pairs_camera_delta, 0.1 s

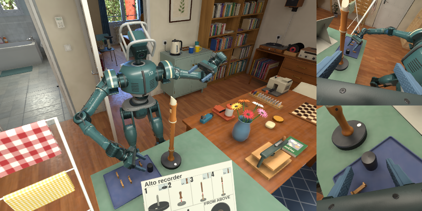R -86 346 984, 78 50 39, 5 57 -82, 70. L 237 -184 1031, -79 59 -18, -55 -55 63, 110. Base. Camera 908, -2 -82 -57

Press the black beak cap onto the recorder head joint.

R: position x=+11 y=+6 z=+5 | base forward=+0 left=+0 turn_left=+0.0
